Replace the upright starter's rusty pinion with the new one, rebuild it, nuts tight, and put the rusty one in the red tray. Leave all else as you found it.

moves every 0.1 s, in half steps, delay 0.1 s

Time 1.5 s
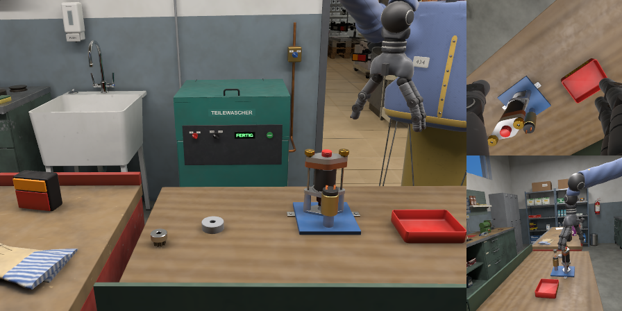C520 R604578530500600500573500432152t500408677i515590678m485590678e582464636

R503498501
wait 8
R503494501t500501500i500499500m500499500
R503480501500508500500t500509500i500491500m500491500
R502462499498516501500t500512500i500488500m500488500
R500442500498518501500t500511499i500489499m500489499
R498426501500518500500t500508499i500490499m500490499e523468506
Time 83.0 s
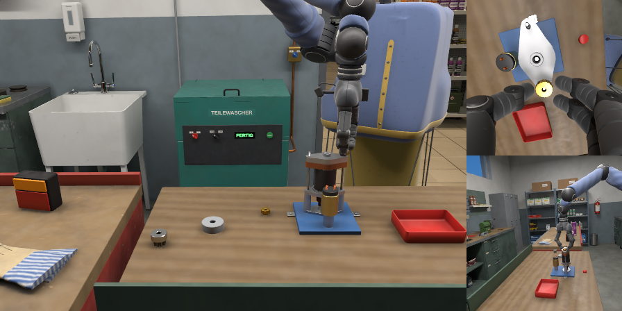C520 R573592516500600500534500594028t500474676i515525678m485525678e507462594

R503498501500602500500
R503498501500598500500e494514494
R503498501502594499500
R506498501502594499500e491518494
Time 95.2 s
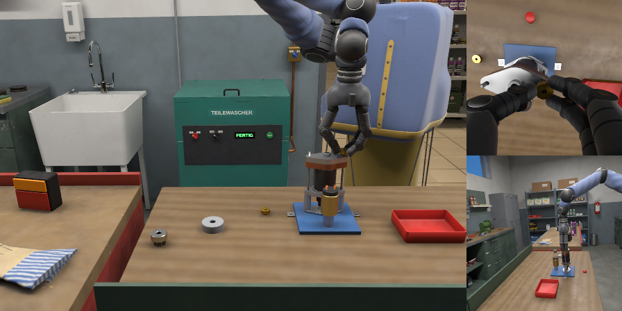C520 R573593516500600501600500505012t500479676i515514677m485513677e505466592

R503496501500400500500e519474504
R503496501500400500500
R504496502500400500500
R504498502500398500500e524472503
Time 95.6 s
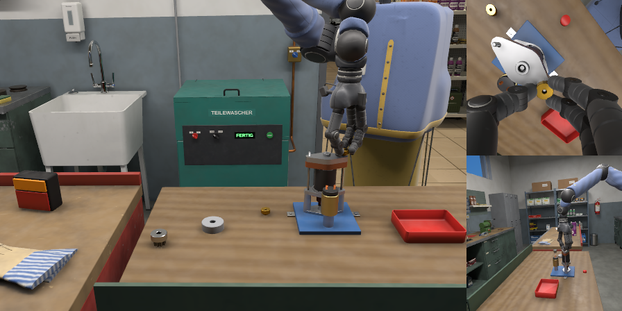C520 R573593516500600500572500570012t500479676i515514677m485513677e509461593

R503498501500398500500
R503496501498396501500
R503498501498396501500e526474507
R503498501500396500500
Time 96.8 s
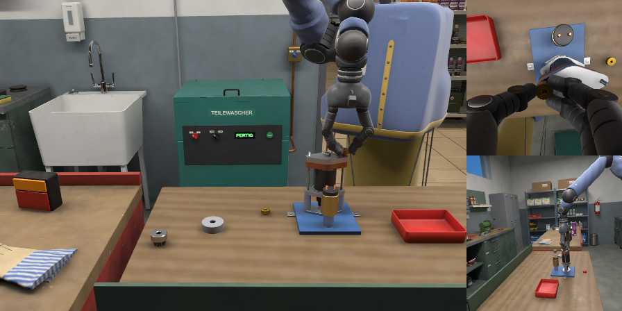C520 R573593516500600500401500512012t500479676i515514677m485513677e528443597

R503498501500394500500
R503498501500398500500e537478501
R503498501500434500500
R503498501500472500500
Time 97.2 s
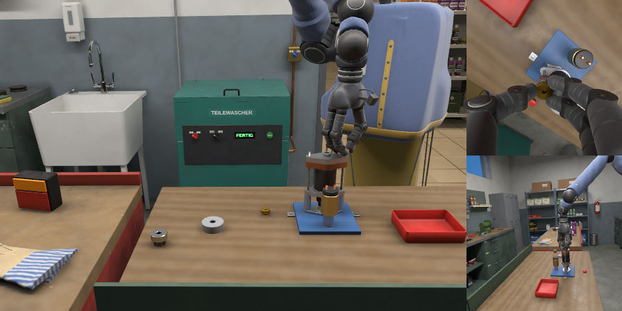C520 R573593516500600500419500441012t500479676i515514677m485513677e536437598

R503498501
hold
Rt500518493i500486495m500487495
R503496501500502500500t500507498i500495498m500495498
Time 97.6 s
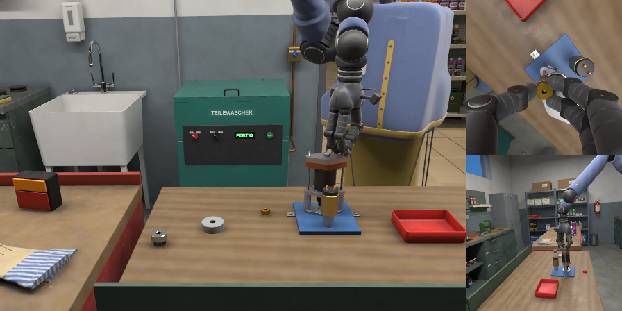C520 R573593516500600500427500431012t500479676i515514677m485513677e538436598

Rt500499500i500501500m500501500
R503494501500506500500t500498500i500502500m500502500
R503490501500514500500t500497500i500503500m500503500
R504490499500546500500t500497500i500504500m500503500e451530495
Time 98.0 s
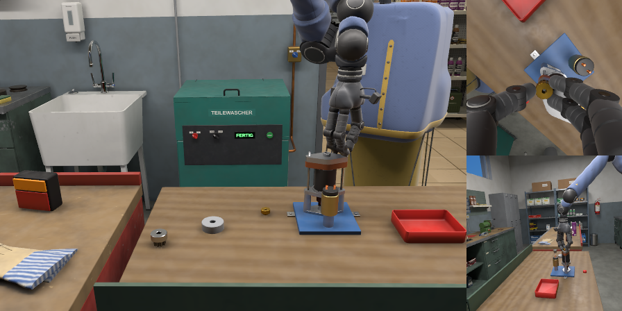C520 R573593516500600500426500433016t500477676i515516678m485515678e537436598

R506494501500580500500t500495500i500509500m500509500e433544490
R501500502500600500500t500497500i500507500
R502500499500602500500t500499500i500505500m500507500
R504498499501604502500t500501500m500503500e464532490
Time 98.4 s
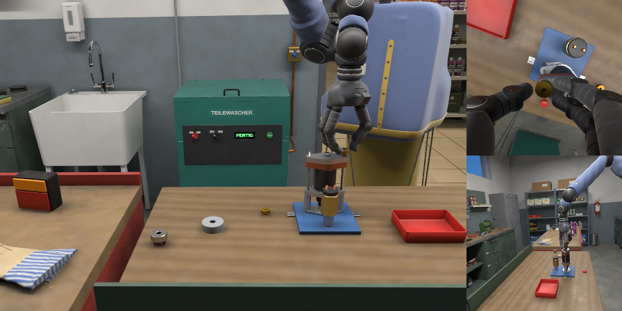C520 R573592516500600500401500485029t500472676i515524678m485523678e527442598

R506496501501606502500i500501500
R506496501500606500500e468532492
R503498501500604500500
R501500502500604500500
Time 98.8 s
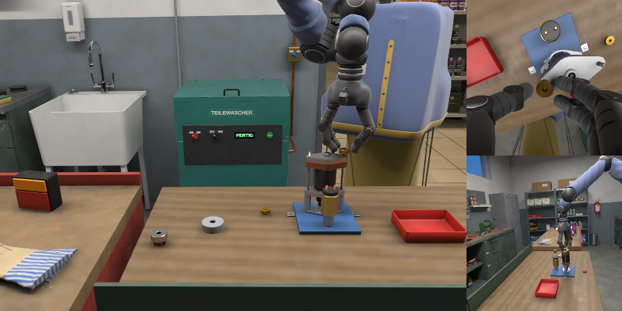C520 R573592516500600500418500557030t500473676i515525678m485525678e519448597

R503498501500604500500e472532490
R503498501501604502500
R504498499501604502500
R506500501500604500500e474536491
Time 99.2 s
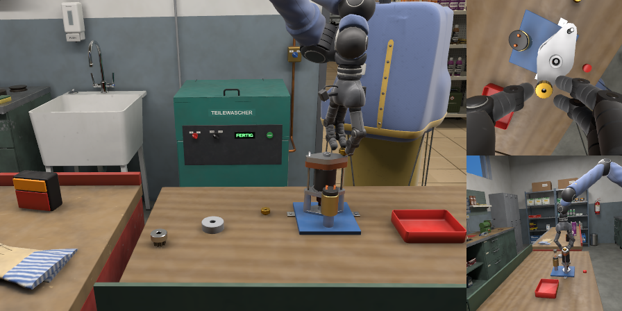C520 R573592516500600500479500598030t500473676i515525678m485525678e513454595

R503498501500604500500
R503498501500604500500
R503498501501604502500e479532490
R503500501501604502500
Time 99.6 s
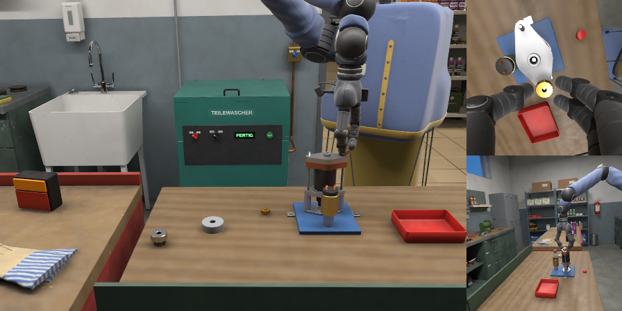C520 R573592516500600500543500590030t500473676i515525678m485525678e508461594

R504498499500602500500e483528492
R503498501500600500500
R503496501500598500500e493510497
R503498501500594500500
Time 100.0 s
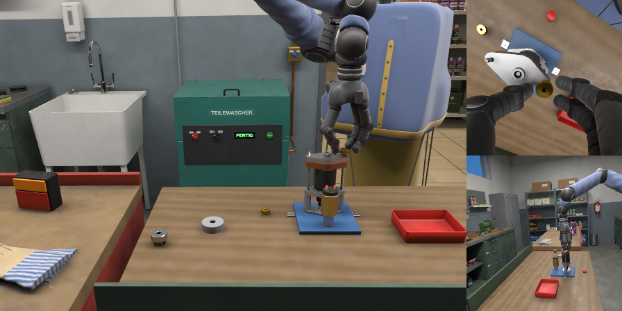C520 R573592516500600500596500529030t500473676i515525678m485525678e504467593

R506498501501594502500e491518494
R503500501501596502500
R503498501500598500500e484528494
R503498501500600500500
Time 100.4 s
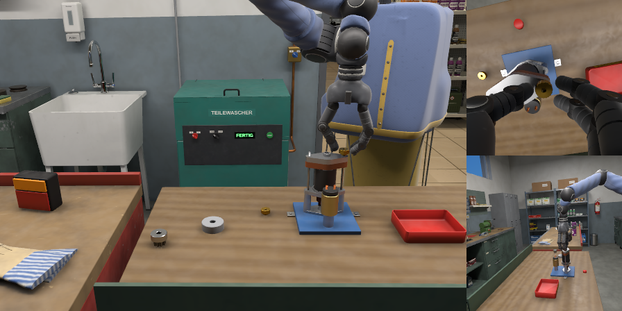C520 R573592516500600500592500461030t500473676i515525678m485525678e503470591

R503498501500598500500
R503498501500600500500e486528493
R503498501500594500500
R503498501500564500500
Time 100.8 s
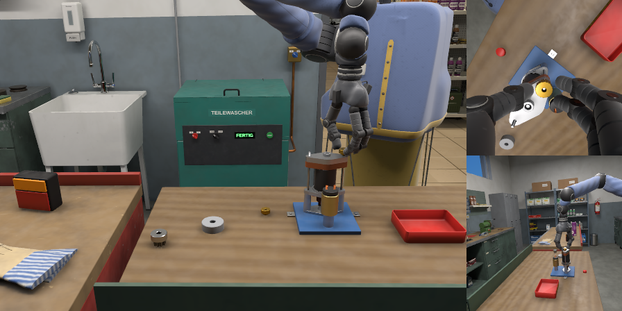C520 R573592516500600500544500410030t500473676i515525678m485525678e499476590

R504498499500526500500
hold
R504498502
hold
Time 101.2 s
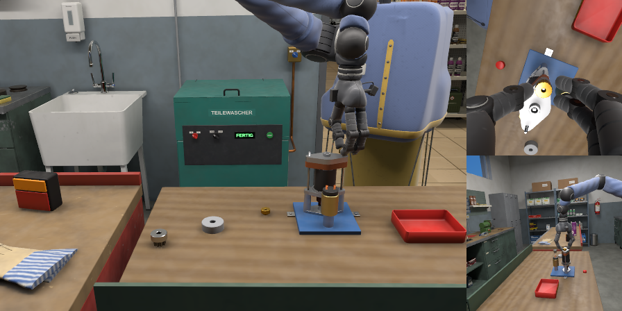C520 R573592516500600500525500403030t500473676i515525678m485525678e498478590

hold
R503504501500498500500t500505500i500495500m500496500e506492501
R501508502e511484502
R503504501498496501500t500505500m500496500e512480504
R503498501498496501500t500499500i500495500m500496500e509482503
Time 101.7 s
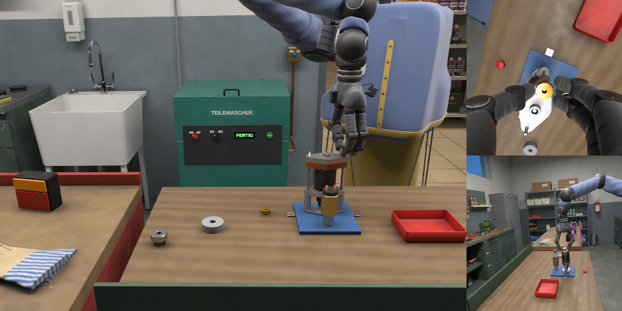C520 R573593516500600501526500404024t500476677i515522678m485523678e499476590

R504498499500496500500t500499500i500495500m500496500e506490501
R503498501500496500500i500495500m500496500
Ri500495500m500496500
R503498501500494500500i500501500m500496500
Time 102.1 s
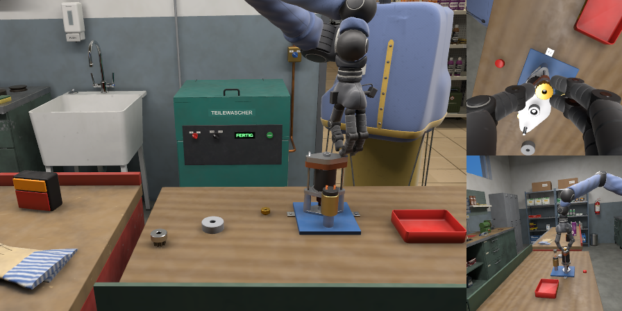C520 R573593516500600500529500404020t500475677i515517678m485519678e501473591

R503498501500482500500m500495500
R503498501500466500500t500505498i500495498m500498499
R503498501500440500500t500514495i500487496m500492497e508488502
R504498502501416502500t500521492i500482494m500486494
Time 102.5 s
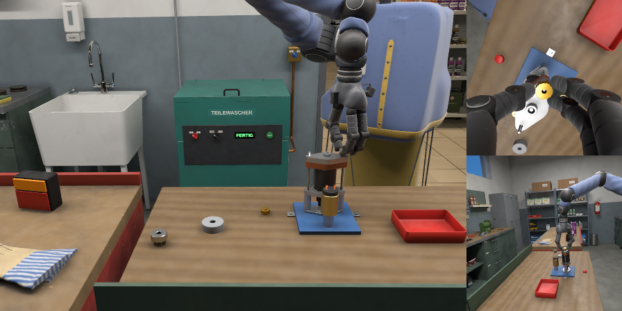C520 R573593516500600500541500409018t500476677i515518678m485516678e501472591

R504496502501406502500t500522491i500481493m500484493e517474503
R503496501500404500500t500522491m500483493e507488503
R503496501500406500500
R503496501500404500500i500482492
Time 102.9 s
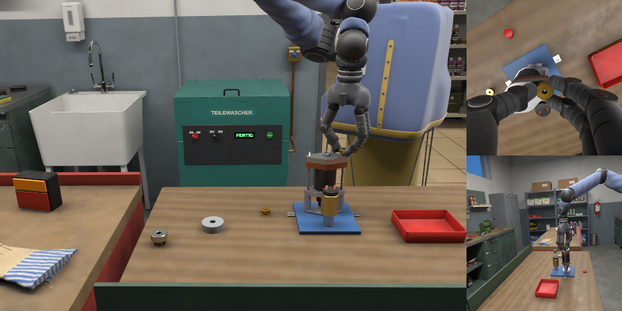C520 R573593516500600500587500451012t500479676i515514678m485514677e504468592

R504496502500400500500
R504496502500400500500e518476505
R504496502500400500500
R504496502498398501500e522472504
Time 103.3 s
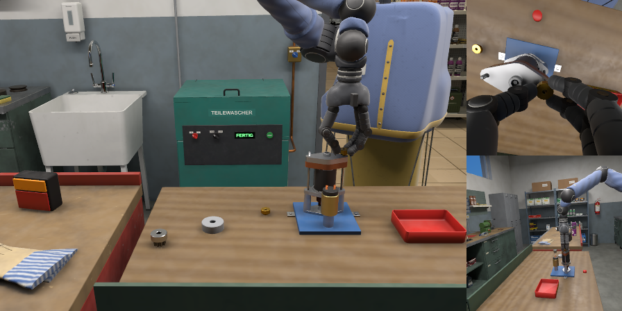C520 R573593516500600500598500520012t500479676i515514678m485514677e506464593

R504498502498396501500
R504498502500396500500e525472505
R501496502500396500500
R502496503500394500500
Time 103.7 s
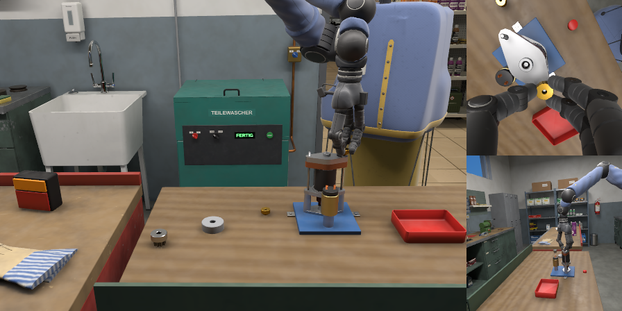C520 R573593516500600500559500581012t500479676i515514678m485513677e511458594

R502498503500394500500e528472503
R501498502498396501500
R501498502498396501500
R501498502500396500500e531474503
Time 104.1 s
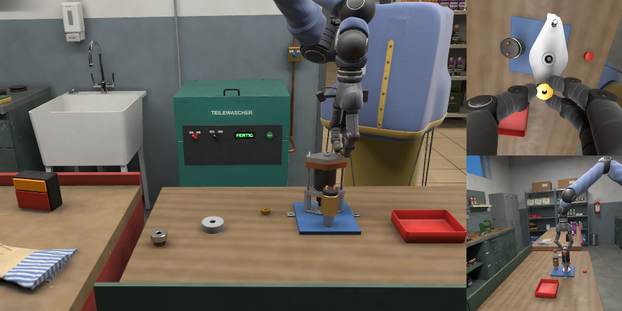C520 R573593516500600500496500600012t500479676i515514678m485513677e517451595

R501498502501396502500
R501498502500396500500
R501498502500396500500e533474502
R501498502500394500500
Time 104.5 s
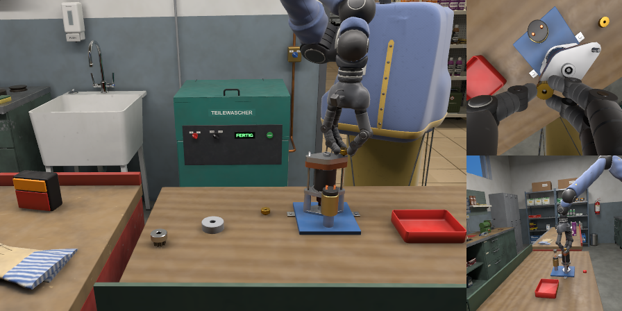C520 R573593516500600500423500564012t500479676i515514678m485513677e524445597

R501498502500394500500
R503498501500396500500e538476503
R503498501500394500500
R503498501500394500500
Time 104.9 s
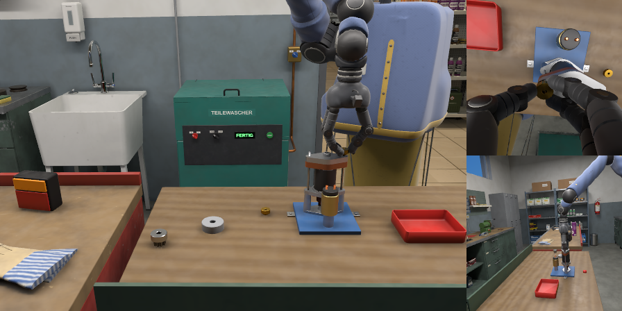C520 R573593516500600500400500493012t500479676i515514678m485513677e532439598

R503498501500402500500e539480500
R503492501500438500500
R503490501500476500500
R503490501t500520491i500484493m500487494
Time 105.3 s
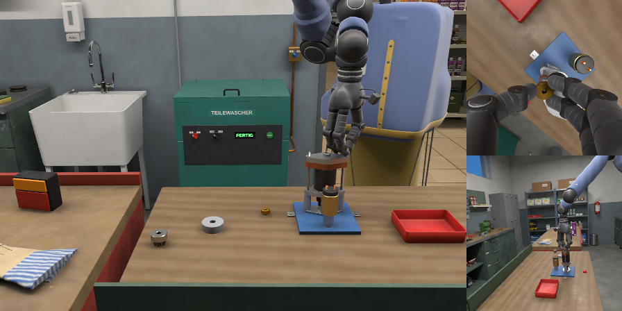C520 R573593516500600500425500434012t500479676i515514678m485513677e540435599

Rt500515494i500487495m500490496
hold
hold
R503486501
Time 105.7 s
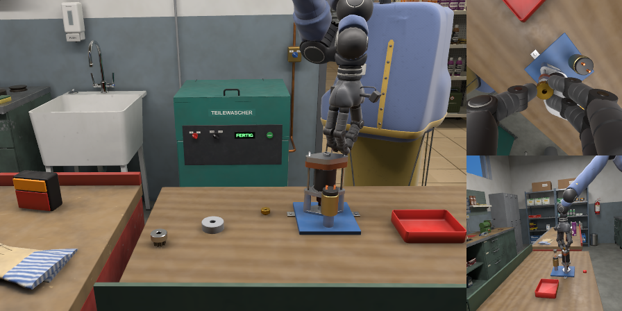C520 R573592516500600500426500433012t500479676i515514678m485514677e540434599

R506474501500504500500
R517468503500514500500
R532474505500526500500e484508501
R553486507500532500500t500517493i500485494m500488495e474522486
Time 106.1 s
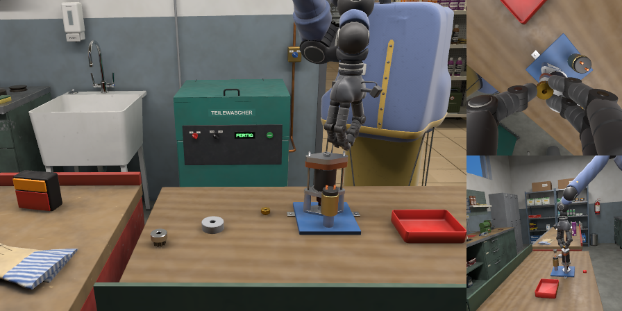C520 R573589516500600500424500435012t500479676i515514678m485514677e540432601

R572500510500532500500t500520492i500483493m500486494e488526475
R582520510501532502500t500522490i500481491m500484493
R582540510501532502500
R570558508500532500500
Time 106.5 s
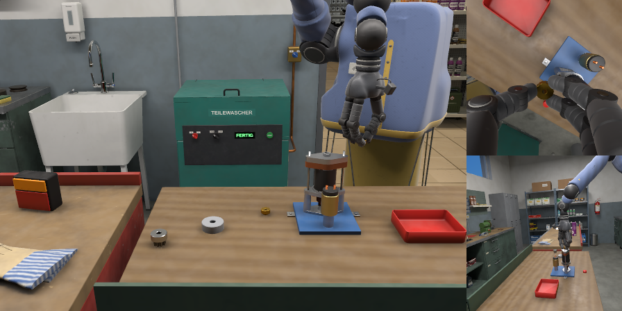C520 R587588518500600500410500456012t500479676i515514678m485514677e539436597

R556574508499532498500i500481492
R542582505499534498500
R531588506500534500500e504562437
R522588504500532500500e503562440
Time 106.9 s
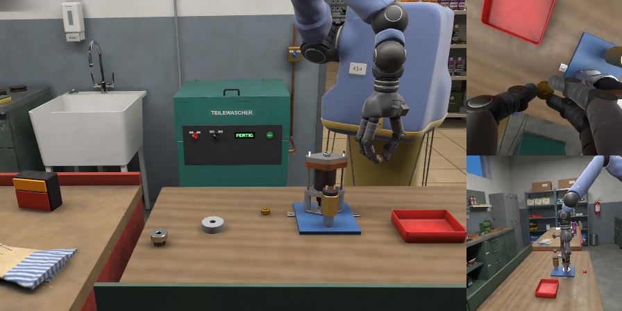C520 R598601520500600500403500475012t500479676i515514678m485514677e541446585

R515590504500532500500
R508590502498532501500
R503586501498532501500
R503572501497528499500
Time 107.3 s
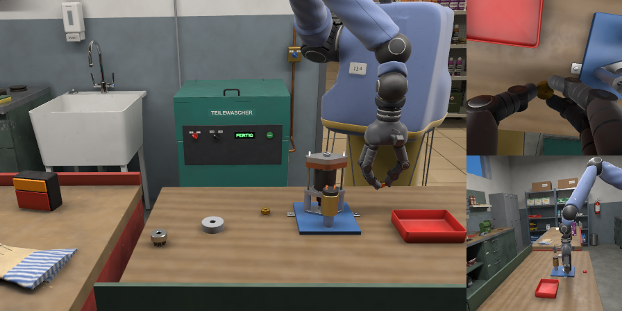C520 R602622520500600501400500502012t500480676i515514678m485514677e541460573

R504560502499522498500e496552469
R503544501500512500500e500536478
R503528501
R501520502t500519492i500483492m500486494
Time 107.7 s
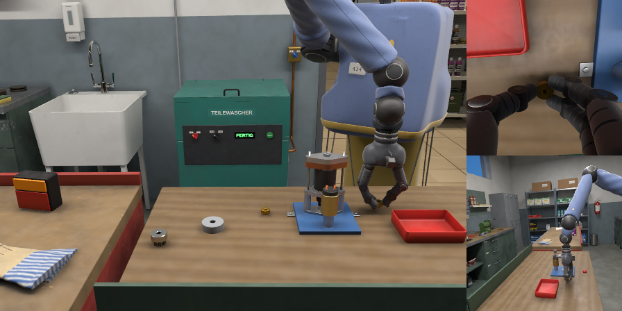C520 R602635520500600501401500517012t500480676i515514678m485514677e540471566

R501514502t500514495i500486494m500490496
hold
R503500501
Rt500515494
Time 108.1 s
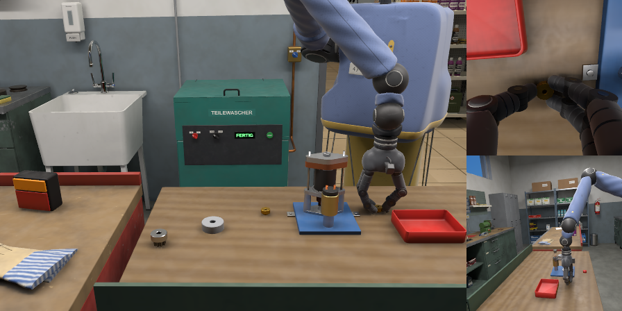C520 R602639520500600501402500518012t500479676i515514678m485514677e540473565

R503500501t500516494m500489496
Rt500513495i500488495m500491496
Rt500504499i500496499m500497499
R503498501t500499500i500501500m500501500
Rt500498500i500502500m500502500
Rt500497500i500503500m500503500
Rt500496500i500504500m500504500
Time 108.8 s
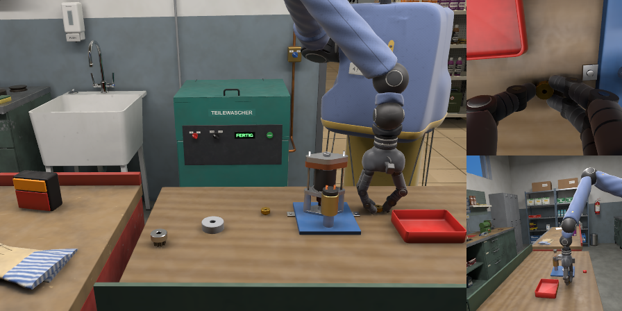C520 R602639520500600500402500518016t500477676i515516678m485515678e540473565

Rt500493500i500510500m500510500
Rt500493500i500511500
R501496502t500493500i500508500
R501480502t500490500i500511500m500511500
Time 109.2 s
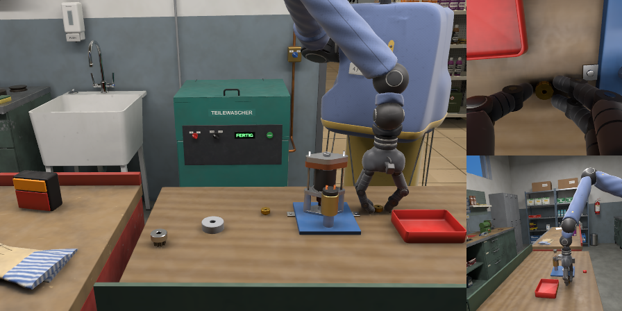C520 R602639520500600501402500518030t500471676i515524678m485523678e540473565

R503458501498502501500t500484500i500517500m500518500
R503436501498516501500t500484500i500518500m500519500
R503422501500530500500t500491500
R503416501500538500500e483458536
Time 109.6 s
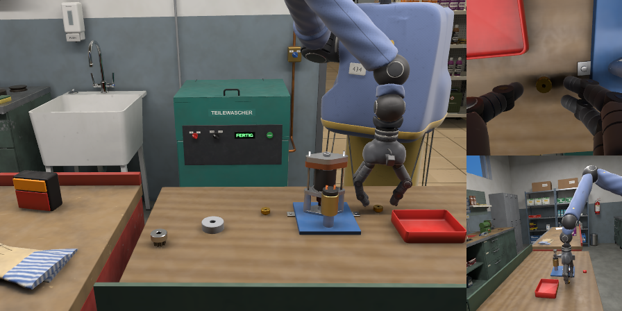C520 R602634520499600500402499519056t500458676i515537678m485536678e539468568

R503414501500538500500e487456538
R503414501500538500500e487460538
R500414500502538499500e484464537
R494414499502538499500
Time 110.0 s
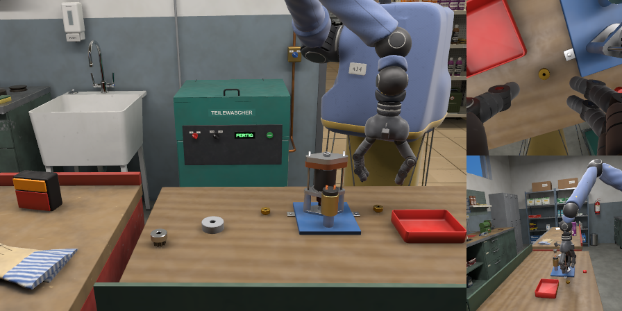C520 R602614520500600499412500548071t500452676i515546678m485546678e535459577

R487416499501540502500
R482418498501540502500
R473420499501538502500
R462426497500538500500e471474546
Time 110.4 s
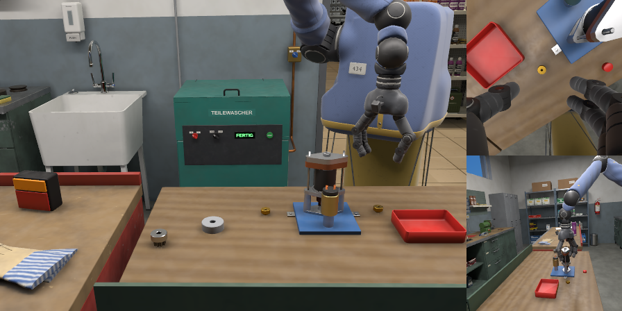C520 R599597520500600500429500571071t500452676i515546678m485546678e531451586

R451434495500538500500e468478546
R439446495502538499500e464486543
R431456494500540500500e461494538
R426474494501540502500
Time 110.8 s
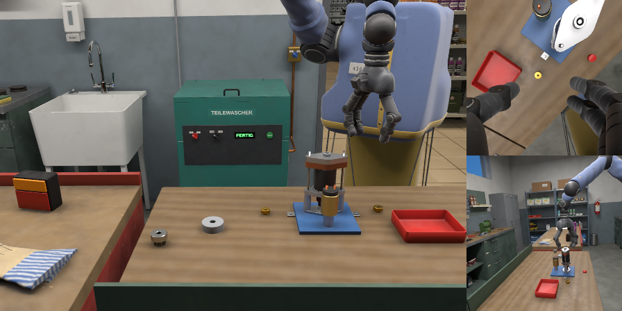C520 R588583519500600500451500587071t500452676i515546678m485546678e524446596

R421490493501538502500
R423508494501538502500
R426524494500538500500
R440544497500538500500
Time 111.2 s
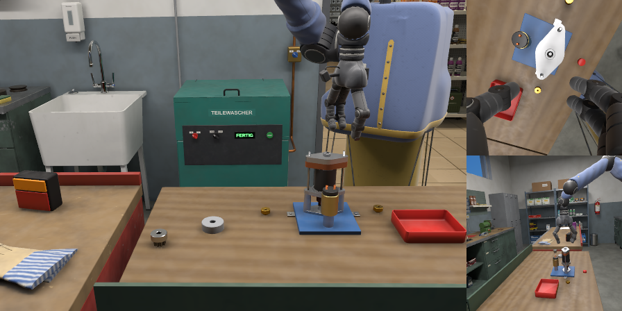C520 R572581517500600500478500598071t500452676i515546678m485546678e514448602

R456558496499536503500e467542486
R479562497499524503500e482538476
R497558499499512503500e488536475
R504548502e490532478
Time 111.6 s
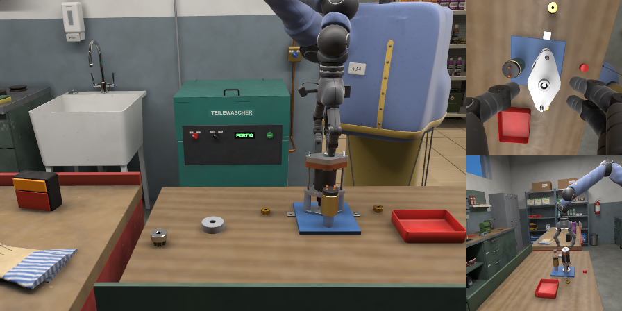C520 R561592516500600500502500600071t500452676i515546678m485546678e507456600

R504534502e494524484
R503522501e495516489
R503516501e494514492
R503508501e496510493
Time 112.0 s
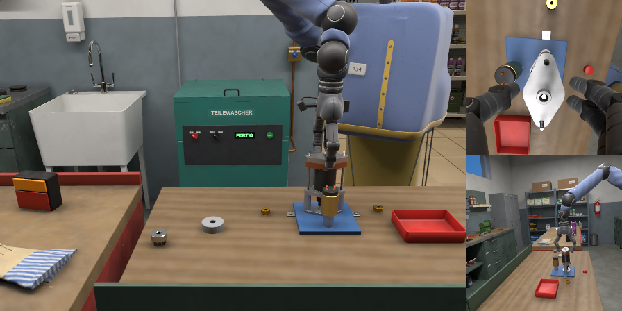C520 R561600517500600500504500600071t500452676i515546678m485546678e506461596

R503502501500500500500e496506498
hold
hold
Rt500505500i500495500m500495500
R503498501500498500500
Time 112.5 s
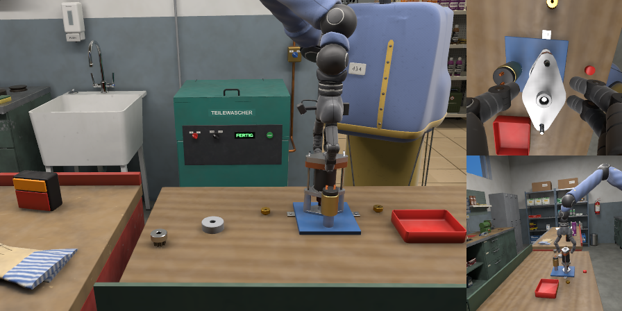C520 R561602517500600500504500600071t500452676i515546678m485546678e506461596

Rt500505500i500495500
Rt500505500i500495500m500495500
Rt500505500i500495500
Rt500505500i500495500m500495500
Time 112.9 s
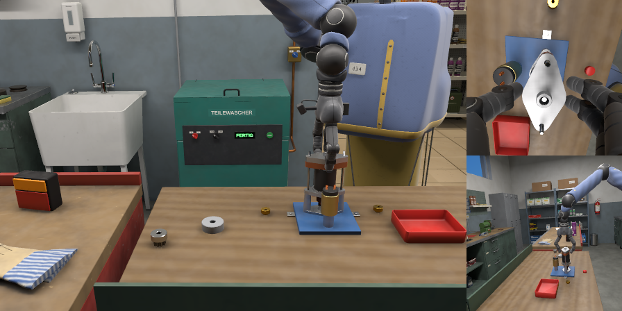C520 R561602517500600500503500600060t500458677i515541678m485541678e506461596

Rt500505500i500495500m500496500
Rt500499500i500495500m500495500
Ri500495500
Rt500506498i500496499
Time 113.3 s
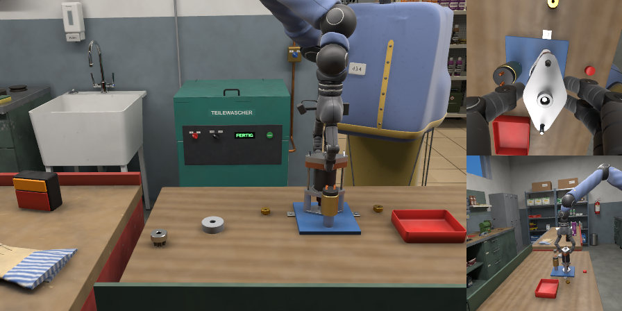C520 R561602517500600500503500600052t500461677i515535678m485536678e506461596

Rt500520495i500490497m500490497
R503496501t500530491i500482495m500482495
R503490501t500531490i500479494m500479494
R504478502500502500500i500478494m500478494
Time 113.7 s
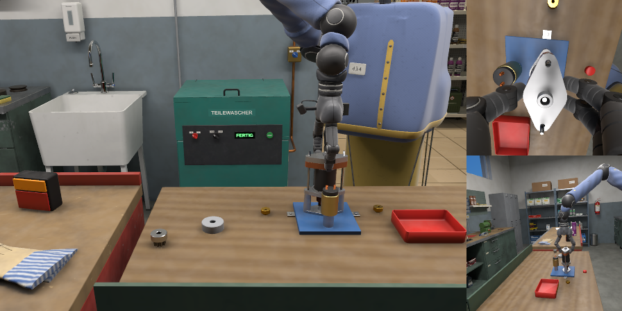C520 R561602516500600500503500600048t500464676i515534678m485535678e506461596

R504464502
R504452502
R504444502
R506440501500502500500
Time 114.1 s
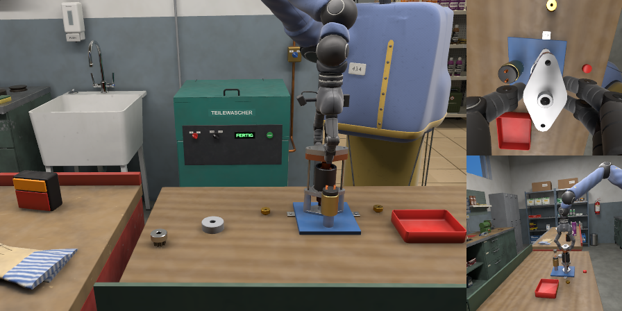C520 R561595516500600500504500600048t500464676i515534678m485535678e506459598

R508444490500510500500e516476509
R511452473500518500500
R519468449501524502500
R524486428501526502500
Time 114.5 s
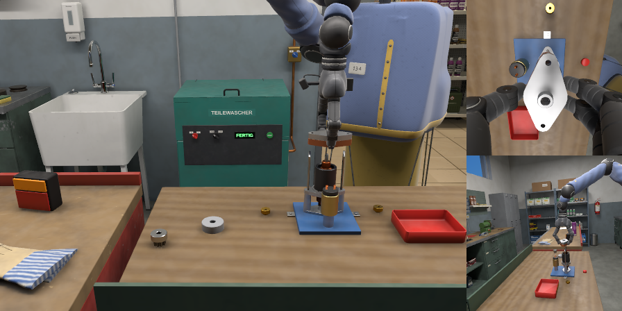C520 R563584513500600500513500599048t500464676i515534678m485535678e509453601

R528506413500524500500
R529522408500524500500
R529536411498524501500
R528546416498524501500e543554425
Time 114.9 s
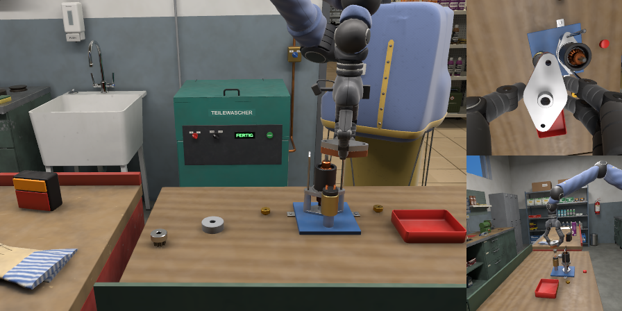C520 R568587495500600501531499595048t500464676i515534678m485535678e517459588

R525556423498526501500e540560427
R525564426498526501500e537568429
R523574434496524501500e530574434
R520580443496524501500e526574442
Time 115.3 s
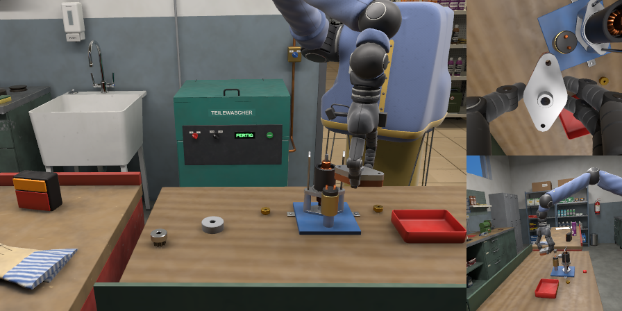C520 R573600479500600502548499588048t500464676i515534678m485535678e526470573

R514586457498524501500
R510592469498526501500
R508596483498526501500
R503590493497524499500
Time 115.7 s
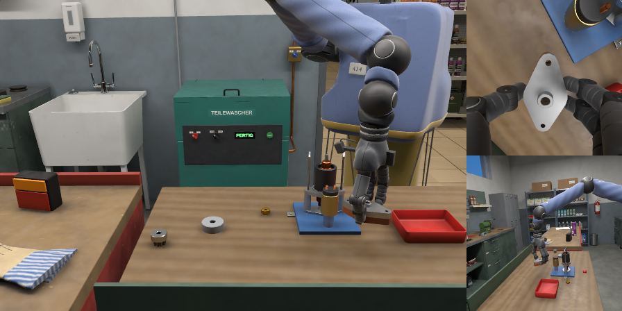C520 R576619470500600501563499578048t500464676i515534678m485535678e531486562

R500576500497520499500
R499560503498516501500
R502542503498510501500e501534487
R503528501
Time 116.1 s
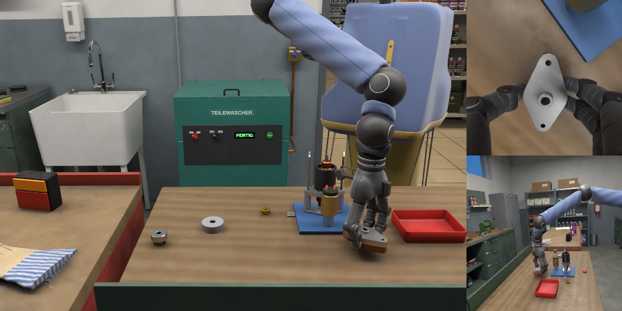C520 R576635470500600501573499569048t500464676i515534678m485535678e529499558

R503518501
R501514502
R501506502
hold
